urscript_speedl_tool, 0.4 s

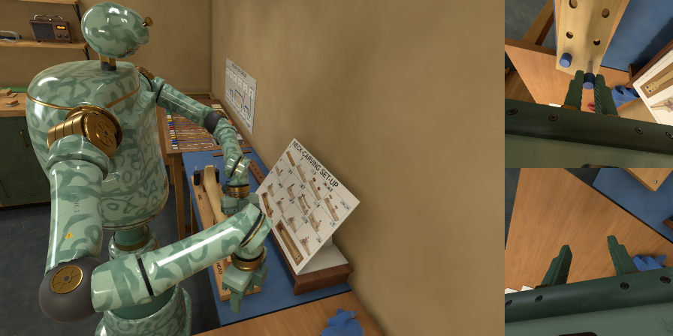R 24 577 393, 0 100 -1, 47 0 88, 53. L 18 614 628, 15 89 -43, 95 0 33, 17. Base. Camera 1656, 4 51 86, 100 -8 0

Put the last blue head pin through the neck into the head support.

speedl(in_tool([0.000, 0.000, 0.000, 0.00, 0.00, 0.00]), a=5) # right
rq_move(132) # right
speedl(in_tool([0.004, -0.001, 0.016, 0.00, 0.00, 0.00]), a=5) # left
rq_move(254) # left
set_base([0.000, 0.000, 0.000])
